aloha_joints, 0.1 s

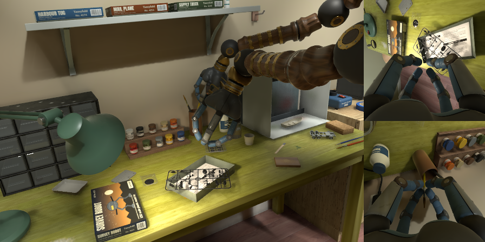R joints 28 43 -60 50 28 -49 16, 921 -283 179, 51 0 -86, 86 5 51, 13, tips 0 -16 176, 17 0 175, 0 17 175, -17 0 175. L joints 36 36 -89 84 5 -84 154, 726 155 182, 41 30 -86, 24 -95 -22, 22, tips 0 21 176, 21 0 175, 0 -21 175, -21 0 175. Torso joints 625. Camera 385 934 574, 45 -82 -35, -89 -45 -8
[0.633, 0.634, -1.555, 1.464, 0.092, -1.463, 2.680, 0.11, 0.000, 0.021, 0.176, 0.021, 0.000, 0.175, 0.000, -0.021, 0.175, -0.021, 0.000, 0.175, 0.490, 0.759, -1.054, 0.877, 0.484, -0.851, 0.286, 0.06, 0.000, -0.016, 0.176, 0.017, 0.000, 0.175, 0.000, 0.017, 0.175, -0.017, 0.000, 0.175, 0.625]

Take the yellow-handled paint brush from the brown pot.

[0.633, 0.634, -1.555, 1.464, 0.092, -1.463, 2.680, 0.18, 0.000, 0.028, 0.179, 0.028, 0.000, 0.179, 0.000, -0.028, 0.179, -0.028, 0.000, 0.179, 0.464, 0.773, -1.044, 0.822, 0.499, -0.818, 0.273, 0.00, 0.000, -0.009, 0.170, 0.004, 0.000, 0.166, 0.000, 0.004, 0.166, -0.004, 0.000, 0.166, 0.625]
